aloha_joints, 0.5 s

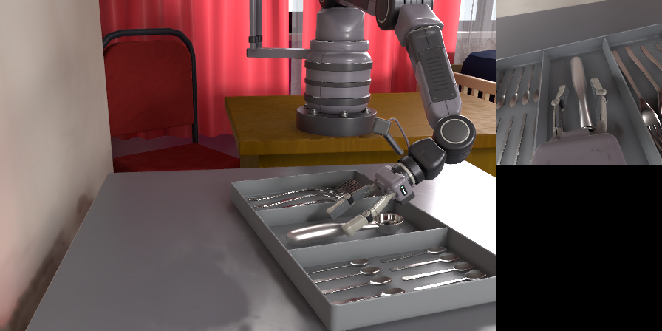R joints -28 92 46 110 -63 126, 593 131 36, 47 -70 -54, -79 -60 8, 40. Camera 1304 245 336, -90 -33 -29, -35 94 -1
[-0.495, 1.605, 0.808, 1.914, -1.092, 2.200, 0.43]

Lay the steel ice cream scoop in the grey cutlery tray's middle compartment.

[-0.531, 1.376, 1.053, 1.931, -1.111, 2.228, 0.86]
